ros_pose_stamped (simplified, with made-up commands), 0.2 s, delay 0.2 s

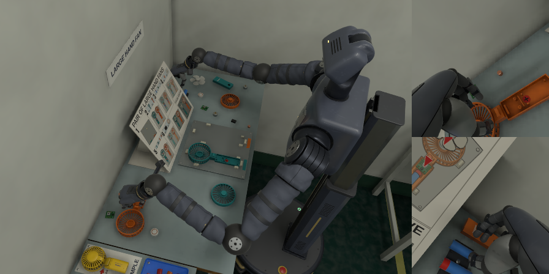R 751 -248 72, 0 0 -100, 98 19 0, 25, tips 15 27 124, 23 67 126, 6 66 125, -10 40 66, -21 39 60. L 588 429 72, -1 -1 -100, -98 -18 1, 22, tips 15 -21 124, 15 -72 125, 7 -43 74, -10 -40 66, -22 -39 60. Base. Camera 159 880 1169, 22 -61 -76, -91 -40 6
right_pose: {position: {x: 0.7509, y: -0.2478, z: 0.0722}, orientation: {x: 0.635, y: 0.773, z: 0.000, w: 0.000}}
right_gripper: {position: 0.0246}
right_thumb: {thumb_x: 0.0151, thumb_y: 0.0271, thumb_z: 0.1242}
right_index: {index_x: 0.0234, index_y: 0.0669, index_z: 0.1257}
right_middle: {middle_x: 0.0060, middle_y: 0.0665, middle_z: 0.1254}
right_ring: {ring_x: -0.0099, ring_y: 0.0400, ring_z: 0.0662}
right_little: {little_x: -0.0214, little_y: 0.0393, little_z: 0.0597}
left_pose: {position: {x: 0.5881, y: 0.4289, z: 0.0725}, orientation: {x: 0.767, y: -0.642, z: 0.000, w: 0.004}}
left_gripper: {position: 0.0217}
left_thumb: {thumb_x: 0.0146, thumb_y: -0.0210, thumb_z: 0.1245}
left_index: {index_x: 0.0150, index_y: -0.0722, index_z: 0.1253}
left_middle: {middle_x: 0.0065, middle_y: -0.0432, middle_z: 0.0742}
left_ring: {ring_x: -0.0100, ring_y: -0.0402, ring_z: 0.0658}
left_little: {little_x: -0.0215, little_y: -0.0386, little_z: 0.0599}
base: {forward: 0.0000, left: 0.0000, turn_left: 0.000}

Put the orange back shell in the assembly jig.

right_pose: {position: {x: 0.7507, y: -0.2479, z: 0.0722}, orientation: {x: 0.635, y: 0.773, z: 0.000, w: 0.000}}
right_gripper: {position: 0.0250}
right_thumb: {thumb_x: 0.0153, thumb_y: 0.0268, thumb_z: 0.1243}
right_index: {index_x: 0.0234, index_y: 0.0671, index_z: 0.1258}
right_middle: {middle_x: 0.0060, middle_y: 0.0667, middle_z: 0.1255}
right_little: {little_x: -0.0212, little_y: 0.0393, little_z: 0.0598}
left_pose: {position: {x: 0.5875, y: 0.4279, z: 0.0631}, orientation: {x: 0.769, y: -0.639, z: 0.002, w: -0.001}}
left_gripper: {position: 0.0224}
left_thumb: {thumb_x: 0.0147, thumb_y: -0.0208, thumb_z: 0.1245}
left_index: {index_x: 0.0150, index_y: -0.0718, index_z: 0.1252}
left_middle: {middle_x: 0.0065, middle_y: -0.0437, middle_z: 0.0740}
left_ring: {ring_x: -0.0101, ring_y: -0.0402, ring_z: 0.0656}
left_little: {little_x: -0.0213, little_y: -0.0386, little_z: 0.0600}
base: {forward: -0.0002, left: 0.0000, turn_left: 0.000}
